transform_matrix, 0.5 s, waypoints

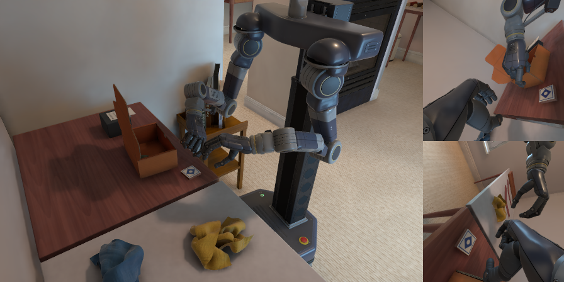R 459 12 93, 57 9 -82, -12 99 2, 31, tips 15 15 107, 16 79 108, 6 43 74, -10 40 66, -21 39 60. L 435 155 154, 64 -18 -75, -51 62 -60, 32, tips 15 -24 124, 21 -70 125, 4 -71 125, -12 -71 122, -28 -73 109. Base. Camera 786 837 748, -38 -74 -56, -89 46 0
right matrix: -0.811 -0.121 0.573 0.459 -0.088 0.992 0.086 0.012 -0.579 0.019 -0.815 0.093; gripper: 0.031; thumb: 0.015 0.015 0.107; index: 0.016 0.079 0.108; middle: 0.006 0.043 0.074; ring: -0.010 0.040 0.066; little: -0.021 0.039 0.060
left matrix: -0.569 -0.515 0.641 0.435 -0.765 0.617 -0.185 0.155 -0.300 -0.596 -0.745 0.154; gripper: 0.032; thumb: 0.015 -0.024 0.124; index: 0.021 -0.070 0.125; middle: 0.004 -0.071 0.125; ring: -0.012 -0.071 0.122; little: -0.028 -0.073 0.109
base: 0.000 0.000 0.000

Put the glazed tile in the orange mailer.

right matrix: -0.791 -0.235 0.564 0.450 -0.175 0.972 0.160 0.027 -0.586 0.028 -0.810 0.056; little: -0.021 0.039 0.059
left matrix: -0.569 -0.514 0.642 0.435 -0.765 0.617 -0.184 0.155 -0.301 -0.596 -0.745 0.154; thumb: 0.015 -0.023 0.124; ring: -0.012 -0.072 0.122; little: -0.027 -0.073 0.109
